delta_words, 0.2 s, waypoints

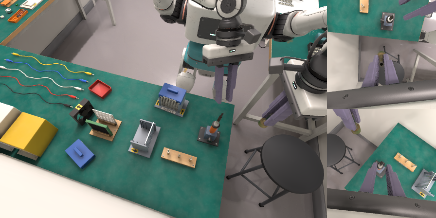R 190 474 311, 10 87 -49, -98 0 -21, 24. L 298 450 225, 0 100 0, 5 0 100, 13. Base. Camera 735, 0 87 50, 100 0 0

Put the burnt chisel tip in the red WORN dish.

R right 0 tipaway 0 L left 1 tipaway 0 close 13 B500500500
